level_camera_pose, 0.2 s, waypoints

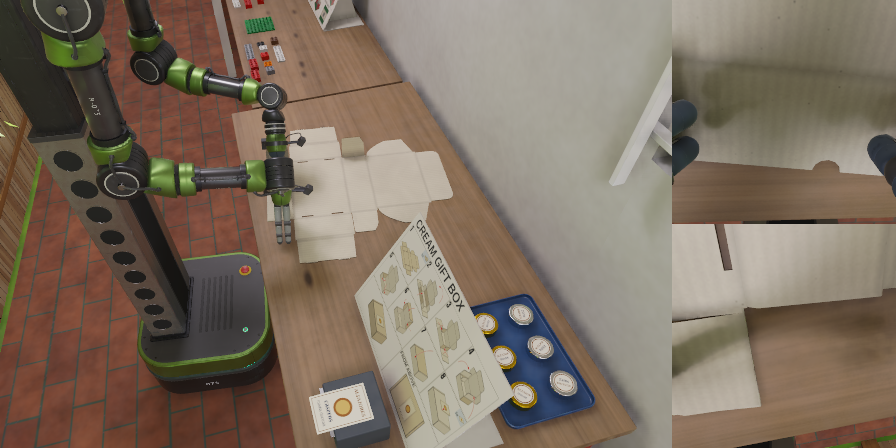R -191 1026 946, -7 100 -4, 11 -3 -99, 126, tips 0 -76 145, 12 74 147, -12 74 147. L -214 1016 1126, -6 100 0, 11 0 -99, 99, tips 0 59 145, 12 -57 147, -12 -58 147. Base. Camera 1052, -3 74 67, 100 4 0
R452757487493600496511497401126t500500500i500500500m500500500 L446754531494600500511500401099t500500500i500500500m500500500 B500500500

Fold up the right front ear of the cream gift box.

R452758486493600493511494401126t500501500 L446754532495600500511500401100
